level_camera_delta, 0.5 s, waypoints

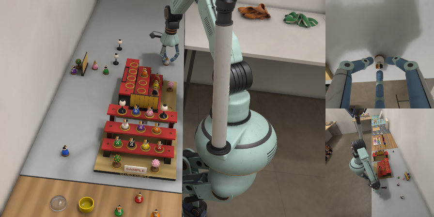R 139 1030 1666, 0 100 -1, 62 1 79, 34, tips 0 -25 146, 22 12 147, -22 12 147. Base. Camera 1808, 7 63 77, 99 -11 0

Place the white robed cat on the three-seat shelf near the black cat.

R500505500500500500495t500505500i495497500m505497500 B500500500
